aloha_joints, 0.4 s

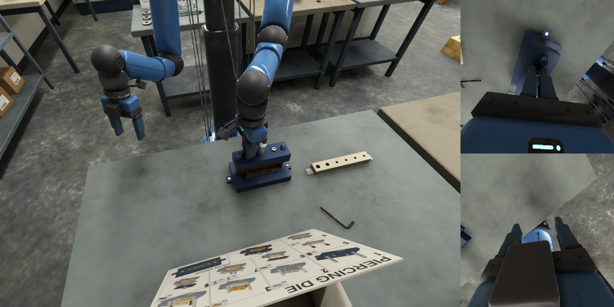R joints 30 7 119 0 -113 0, 431 -418 151, 18 -10 -98, -50 -87 0, 70. L joints -29 41 62 0 -103 131, 592 -66 132, 1 0 -100, -98 -22 -1, 11. Torso joints 767. Base. Camera 996 -209 645, -62 13 -77, 24 97 -3
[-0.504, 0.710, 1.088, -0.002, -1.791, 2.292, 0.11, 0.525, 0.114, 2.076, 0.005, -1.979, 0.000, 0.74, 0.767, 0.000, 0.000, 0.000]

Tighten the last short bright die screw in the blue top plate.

[-0.503, 0.712, 1.084, 0.001, -1.788, 1.969, 0.00, 0.524, 0.114, 2.075, 0.005, -1.979, 0.000, 0.74, 0.767, 0.000, 0.000, 0.000]
